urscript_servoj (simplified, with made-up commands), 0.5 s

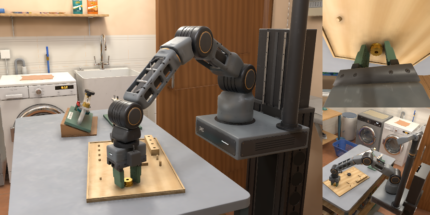R joints -25 56 72 0 53 100, 574 242 24, 0 0 -100, -97 -26 0, 41. Torso joints 537. Base. Camera 804 1060 439, -36 -90 -24, -93 38 0
servoj([-0.4402, 0.9724, 1.2515, -0.0020, 0.9164, 1.7500])
rq_move(145)
set_torso([0.537])
set_base([0.000, 0.000, 0.0000])

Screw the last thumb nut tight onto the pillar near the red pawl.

rq_move(254)
set_base([0.000, 0.000, 0.0002])
